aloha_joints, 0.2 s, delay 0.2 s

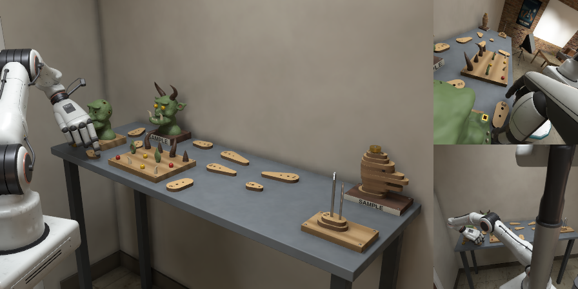R joints -27 53 60 -69 122 120, 667 164 896, 18 -16 -97, -59 -80 2, 60, tips 21 11 177, 21 122 178, 9 62 106, -14 57 94, -30 55 84. Torso joints 489. Base. Camera -757 -810 1513, 89 30 -35, 32 -95 -1
[-0.480, 0.920, 1.039, -1.199, 2.127, 2.094, 0.44, 0.021, 0.011, 0.177, 0.021, 0.122, 0.178, 0.009, 0.062, 0.106, -0.014, 0.057, 0.094, -0.030, 0.055, 0.084, 0.489, 0.000, 0.000, 0.000]

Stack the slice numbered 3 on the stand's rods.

[-0.478, 0.939, 1.048, -1.173, 2.084, 2.130, 0.44, 0.022, 0.011, 0.177, 0.021, 0.122, 0.178, 0.009, 0.062, 0.105, -0.014, 0.057, 0.093, -0.030, 0.055, 0.084, 0.489, 0.000, 0.000, 0.000]
